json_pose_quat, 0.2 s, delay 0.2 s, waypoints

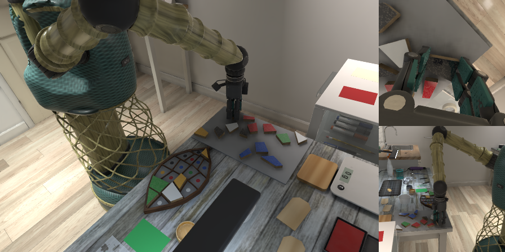R 688 -24 38, 0 0 -100, -11 99 0, 49. Camera 868 -811 668, -34 68 -65, 93 36 -10
{"arm": {"position": [0.688, -0.024, 0.038], "rotation": [0.000, -0.053, 0.999, -0.001], "gripper": 0.049}}

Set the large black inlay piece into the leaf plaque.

{"arm": {"position": [0.684, -0.031, 0.063], "rotation": [0.001, -0.014, 1.000, -0.001], "gripper": 0.043}}
